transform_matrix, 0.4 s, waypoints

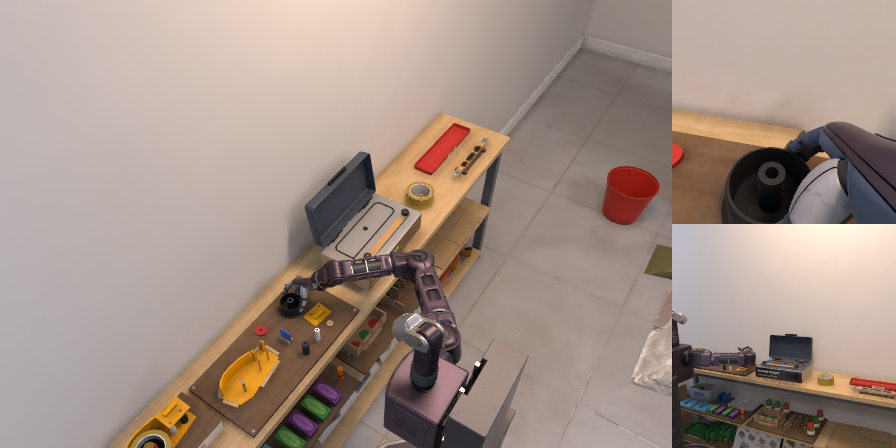R 596 -153 817, 11 55 -83, 98 -20 -1, 68, tips 13 0 105, 20 81 105, 5 80 105, -8 34 53, -18 33 48. Base. Camera -229 707 2390, 41 -56 -72, -82 -57 -3
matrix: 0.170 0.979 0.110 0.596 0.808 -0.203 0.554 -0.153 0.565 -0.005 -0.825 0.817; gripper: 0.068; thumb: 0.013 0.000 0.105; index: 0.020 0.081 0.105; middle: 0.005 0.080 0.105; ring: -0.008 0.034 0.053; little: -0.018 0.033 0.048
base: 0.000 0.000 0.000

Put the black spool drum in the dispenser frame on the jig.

matrix: 0.170 0.979 0.111 0.596 0.808 -0.203 0.554 -0.152 0.565 -0.005 -0.825 0.840; gripper: 0.053; thumb: 0.014 0.026 0.103; index: 0.019 0.068 0.106; middle: 0.005 0.069 0.105; ring: -0.008 0.034 0.051; little: -0.017 0.033 0.046
